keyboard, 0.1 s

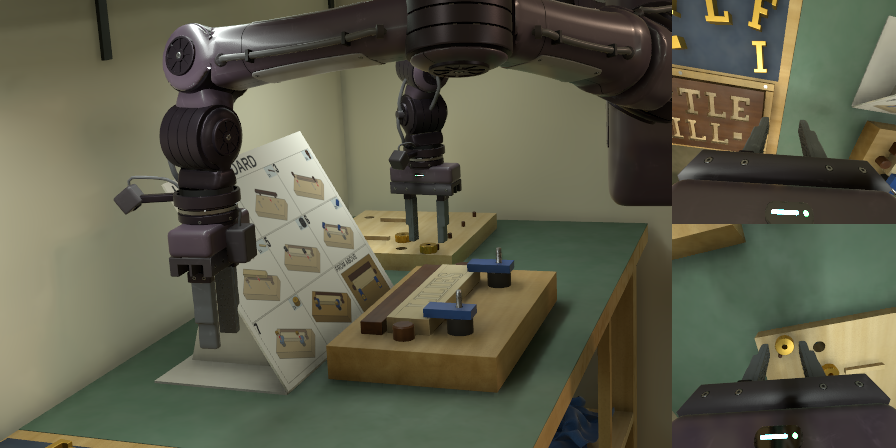R 127 452 1848, 0 100 0, -89 0 46, 42. L -148 368 1139, 0 100 0, 30 0 95, 42. Base. Camera 514, -1 22 97, 100 6 0

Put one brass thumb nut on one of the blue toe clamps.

R> f4
